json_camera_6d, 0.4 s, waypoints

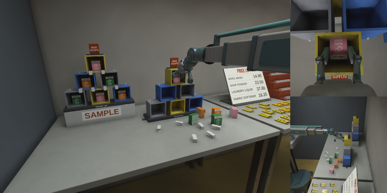R 207 -128 891, -21 35 91, -96 12 -27, 55. Base. Camera 400, -4 -96 -27
{"arm": {"position": [0.207, -0.128, 0.891], "rotation": [0.205, 0.929, -0.309, -0.955, 0.121, -0.270], "gripper": 0.055}, "base": [0.000, 0.000, 0.000]}

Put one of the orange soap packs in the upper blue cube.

{"arm": {"position": [0.215, -0.123, 0.866], "rotation": [0.206, 0.931, -0.302, -0.953, 0.121, -0.278], "gripper": 0.055}, "base": [0.000, 0.000, 0.000]}
